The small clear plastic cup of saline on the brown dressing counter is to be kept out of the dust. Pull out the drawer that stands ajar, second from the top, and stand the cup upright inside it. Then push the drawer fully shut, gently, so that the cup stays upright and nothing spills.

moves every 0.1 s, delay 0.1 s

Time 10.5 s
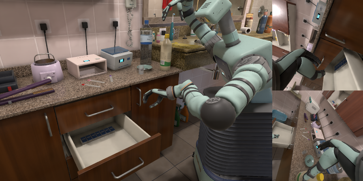C524 R550507502500600500400500509081t513490603i518589604m503590605e586497565 L515600442443582495571546446022t512478604i517444606m504443605e555564357

L498469542499504493500e471490536
L498468541499504492500e474485537
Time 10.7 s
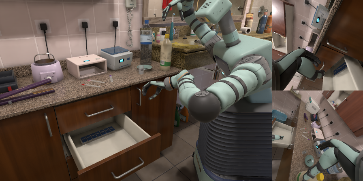C524 R550507502500600500400500509081t513490603i518589604m503590605e586497565 L514593452448585496572542444022t512478604i517444606m504443605e549562365

L498468540499505491500e478482536
L498468540499506491500e481480536
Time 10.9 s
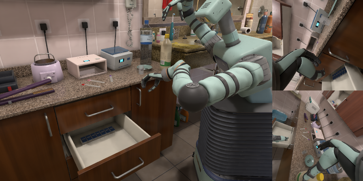C524 R550507502500600500400500509081t513490603i518589604m503590605e586497565 L513587461453588497572536441022t512478604i517444606m504443605e543558374

L497469541499506490500e484479536
L496470542499507489500e487480537
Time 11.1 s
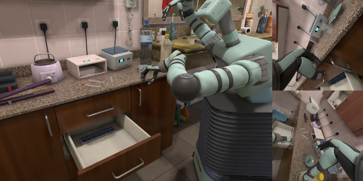C524 R550507502500600500400500509081t513490603i518589604m503590605e586497565 L513580470460592497572529437022t512478604i517444606m504443605e540553382

L496471542500508489500e490482537
L495474543500508489500
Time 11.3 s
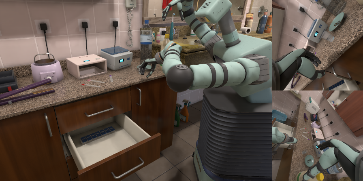C524 R550507502500600500400500509081t513490603i518589604m503590605e586497565 L512574479468595499571523433022t512478604i517444606m504443605e537548390

L493476543500508488500
L494480538500508489500
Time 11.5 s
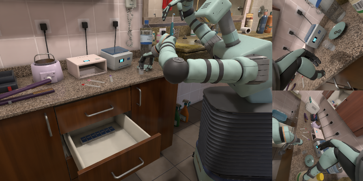C524 R550507502500600500400500509081t513490603i518589604m503590605e586497565 L511569489477597500568516429022t512478604i517444606m504443605e536544400

L495485532500508491500
L496490523500505493500
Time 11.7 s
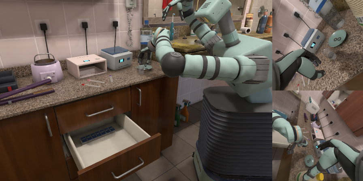C524 R550507502500600500400500509081t513490603i518589604m503590605e586497565 L510565498486599500564509424022t512478604i517444606m504443605e536542407

L497494513501503496500
L499497505
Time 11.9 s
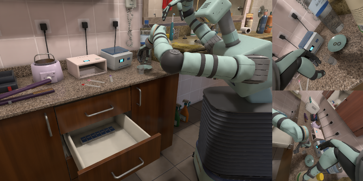C524 R550507502500600500400500509081t513490603i518589604m503590605e586497565 L509565501489599500563508423022t512478604i517444606m504443605e536542411

hold
L500499499500500500500
